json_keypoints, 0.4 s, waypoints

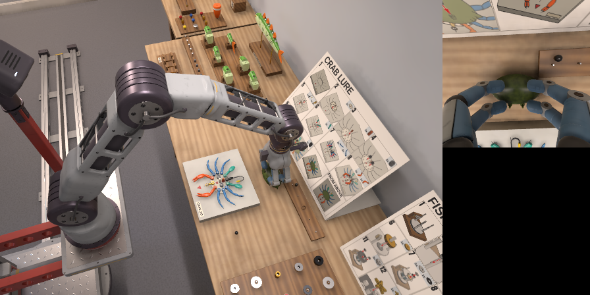R 905 -45 13, 0 0 -100, -3 -100 0, 32, tips 19 -24 130, 18 24 131, -18 24 130, -18 -24 130. Camera 577 -514 929, 18 55 -82, 95 -30 1
{"arm": {"points": [905.1, -45.3, 133.0, 905.9, -19.0, 13.0, 904.4, -71.3, 13.0], "thumb": [18.8, -24.3, 130.4], "index": [18.4, 24.0, 130.6], "middle": [-18.4, 23.9, 130.4], "ring": [-18.4, -23.6, 130.5]}}

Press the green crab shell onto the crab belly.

{"arm": {"points": [906.0, -43.5, 139.0, 906.7, -16.9, 19.0, 905.5, -69.7, 19.0], "index": [18.4, 24.9, 130.6], "middle": [-18.4, 24.8, 130.4], "ring": [-18.4, -26.7, 131.5]}}
